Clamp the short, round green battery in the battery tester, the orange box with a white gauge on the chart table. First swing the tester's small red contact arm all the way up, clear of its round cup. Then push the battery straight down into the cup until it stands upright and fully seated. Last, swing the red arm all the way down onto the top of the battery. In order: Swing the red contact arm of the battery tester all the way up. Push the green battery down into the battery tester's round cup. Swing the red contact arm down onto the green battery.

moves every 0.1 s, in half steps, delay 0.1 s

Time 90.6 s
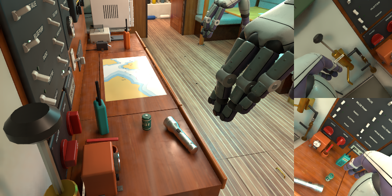C532 R558540403500600500402500479093t515490622i521603619m504605623r487605619l472601598e645536437 L537534307500600500598500521093t515510622i521397619m504395623r487394619l472398598e601517246

hold
Rt507504501i500503499m500501500
Rt534523501i501509496m500510498r500504498
Rt556553489i503523487m500522492r498514493l497504497
Rt552579469i505530479m500531485r497523486l494509493
Rt517588454i504527478m501530481r496529478l491515487
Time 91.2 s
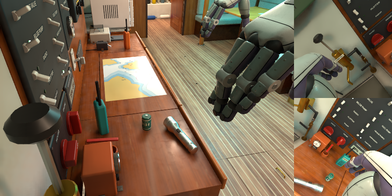C532 R558540403500600500402500479089t547510623i522613615m504615621r487610617l471602598e645536437 L537534307500600500598500521093t515510622i521397619m504395623r487394619l472398598e601517246

Rt487568460m501520485r497521483l491515485
Rt479537478i501506493m500511490
Rt485513494m500506495r499506494
Rt492504499i501501498m500504497l499502497
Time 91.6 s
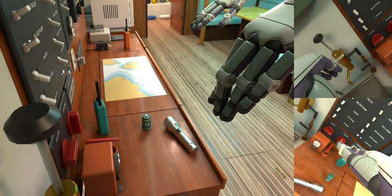C532 R558540403500600500402500479027t564600575i526640593m505645602r483639597l461619583e645536437 L537534307500600500598500521093t515510622i521397619m504395623r487394619l472398598e601517246

R495516496i500501499m500503497r499503497
R484542492498498501500r500502498
R474568489498496501500m500502498r500501498
R466588485498494504500
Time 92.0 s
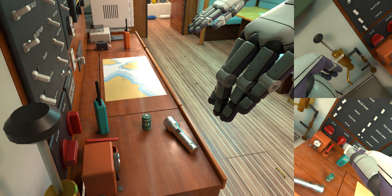C532 R556544402500600500402500479026t556604574i527641592m504649598r482642593l460621580e644538438 L537534307500600500598500521093t515510622i521397619m504395623r487394619l472398598e601517246

R463596483498494504500e480550520 L502498499
R461596481498494501500i500500499e482538513
R459594478498494501500
R455592476500494503500i500499500
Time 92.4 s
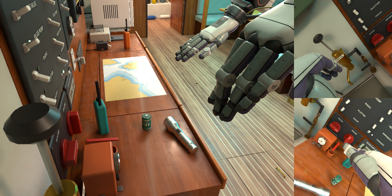C532 R548565399498600498403498474027t556604574i526641592m504650596r483643592l460621580e639549442 L537534307500600500598500521093t515510622i521397619m504395623r487394619l472398598e601517246

R451590474500494503500i500500501
R449588471
R447582469500496500500
R446576468502496499500
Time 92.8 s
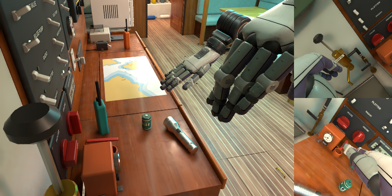C532 R537586393497600498404497471027t556604574i526640592m504650596r483643592l460621580e630557444 L536534307500600500598500520093t515510622i521397619m504395623r487394619l472398598e600517246

R439574465502496499500i500500499e399642485
R434576462502498499500m500500499 L496500498
R433572457503496500500
R436572458503496500500
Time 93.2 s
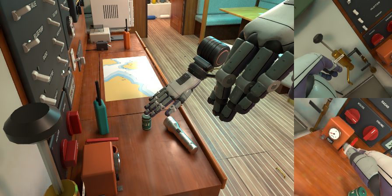C532 R524603386499600498405498468027t556604574i526641592m504651596r483643592l460621580e610584440 L537534307500600500598500521093t515510622i521397619m504395623r487394619l472398598e600517246

R447564465503498500500i500499500
R461546477502498499500
R476528491 L501500502
R490512497
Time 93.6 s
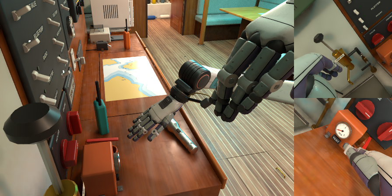C532 R512616378500600499406500465027t556604574i526640592m504651596r483643592l460621580e597598431 L537534307500600500598500521093t515510622i521397619m504395623r487394619l472398598e601517246

R500502500501500502500i500500501
L500498500
hold
Ri501500500 L502500499
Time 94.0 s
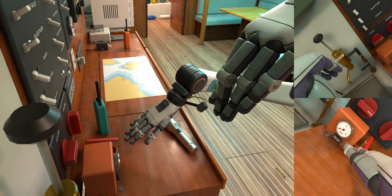C532 R511618377500600500406500465027t556604574i526640592m504651596r483643592l460621580e596599430 L537534307500600500598500520093t515510622i521397619m504395623r487394619l472398598e601517246

Ri500500499
L503498500
L501498502
R497500500
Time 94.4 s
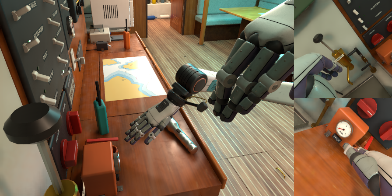C532 R511618377500600500406500465026t556604574i527640592m504651596r483643592l460621580e596599430 L537534307500600500598500520093t515510622i521397619m504395623r487394619l472398598e601517246

R479504495i500500501
R461508491
R454500489
R460484490
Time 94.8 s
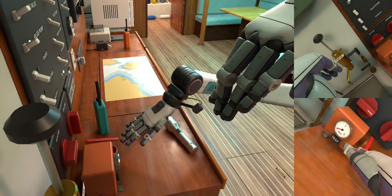C532 R506619376500600500406500465027t556604574i527640592m504651596r483643592l460621580e593601427 L537534308500600500598500521093t515510622i521397619m504395623r487394619l472398598e601517246

R478458494i500500499
R490438497
R489430498
R479434495
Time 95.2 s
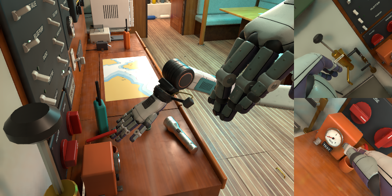C532 R500611375500600500406500465026t556604574i527640592m504651596r483643592l460621580e586600421 L537534308500600500598500521093t515510622i521397619m504395623r487394619l472398598e601517246

R466440491i500500501
R456448488
R452460488i500500501
R453472490
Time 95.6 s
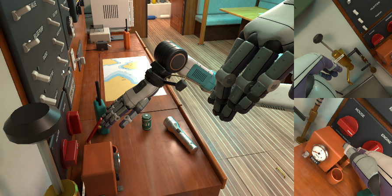C532 R493598373500600500406500465027t556604574i527640592m504651596r483643592l460621580e576594414 L537534307500600500598500521093t515510622i521397619m504395623r487394619l472398598e601517246

R458484491i500500499
R466492491i500501499
R475496493
R482498496i500501499
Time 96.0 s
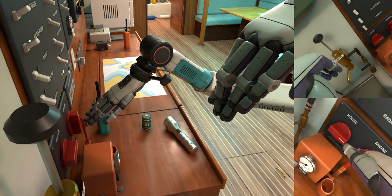C532 R483594371500600500406500465027t556604574i527640592m504651596r483643592l460621580e569590406 L537534307500600500598500521093t515510622i521397619m504395623r487394619l472398598e601517246

hold
Rm499500500
R497502500m499502497
hold
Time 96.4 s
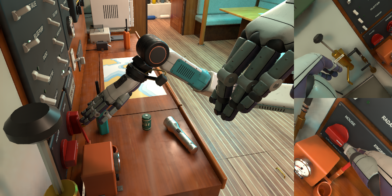C532 R481594371499600500406499465026t556604574i527641591m505649598r483643592l460621580e568589404 L537534307500600500598500521093t515510622i521397619m504395623r487394619l472398598e601517246

Rm499503496
R503502500m499502498
R508500501m499502497
R524496505m499501498
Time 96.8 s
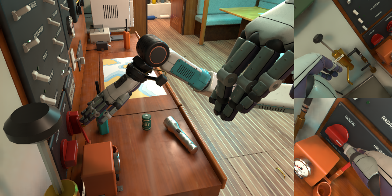C532 R481594371499600500406499465026t556604574i527641591m505649598r483643592l460621580e568590404 L537534307500600500598500521093t515510622i521397619m504395623r487394619l472398598e601517246

R536492508
R528494507m500499501
hold
hold
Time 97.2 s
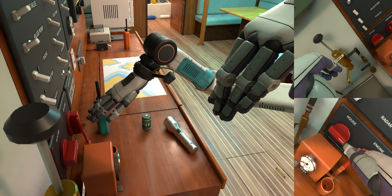C532 R486593372499600500406499465027t556604574i527641591m504650596r483643592l460621580e571591408 L537534308500600500598500520093t515510622i521397619m504395623r487394619l472398598e600517246

R502498499 L502498499
R503498500 L503498500
hold
Rt503498501i500499501 L501500502
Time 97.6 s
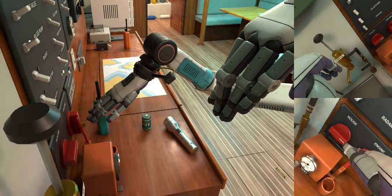C532 R486593372500600500406500465027t556604574i527641591m504650597r483643592l460621580e571591408 L537534307500600500598500521093t515510622i521397619m504395623r487394619l472398598e600517246

R501498502t518481511i499491510m501494506r500495506l500499501
Rt521453529i498479519m502481516r501462525l501486513
Rt501426543i498470523m502466523r505412516l510446522
Rt459412539i498472518m501463519r508402486l518421502
